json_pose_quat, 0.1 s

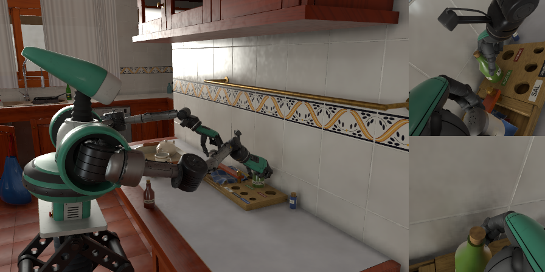R 744 14 80, 33 40 -86, 80 -59 3, 45, tips 15 17 124, 24 77 125, 6 77 125, -10 43 56, -22 42 51. L 602 167 155, 13 -10 -99, -79 59 -16, 30, tips 16 -24 124, 24 -68 125, 6 -69 125, -10 -43 56, -22 -42 51. Base. Camera -87 -1137 591, 43 87 -23, 90 -45 -1
{"right": {"position": [0.744, 0.014, 0.080], "rotation": [0.107, -0.858, -0.437, -0.247], "gripper": 0.045, "thumb": [0.015, 0.017, 0.124], "index": [0.024, 0.077, 0.125], "middle": [0.006, 0.077, 0.125], "ring": [-0.010, 0.043, 0.056], "little": [-0.022, 0.042, 0.051]}, "left": {"position": [0.602, 0.167, 0.155], "rotation": [0.034, -0.447, 0.891, -0.075], "gripper": 0.030, "thumb": [0.016, -0.024, 0.124], "index": [0.024, -0.068, 0.125], "middle": [0.006, -0.069, 0.125], "ring": [-0.010, -0.043, 0.056], "little": [-0.022, -0.042, 0.051]}, "base": [0.000, 0.000, 0.000]}

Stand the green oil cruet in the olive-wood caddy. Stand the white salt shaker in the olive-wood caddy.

{"right": {"position": [0.744, 0.014, 0.077], "gripper": 0.030, "thumb": [0.017, 0.038, 0.119], "index": [0.023, 0.065, 0.123], "middle": [0.006, 0.067, 0.122], "ring": [-0.011, 0.043, 0.055], "little": [-0.021, 0.041, 0.051]}, "left": {"position": [0.601, 0.167, 0.156], "gripper": 0.015, "thumb": [0.017, -0.049, 0.117], "index": [0.022, -0.055, 0.121], "middle": [0.006, -0.057, 0.121], "ring": [-0.010, -0.042, 0.056], "little": [-0.021, -0.041, 0.052]}}
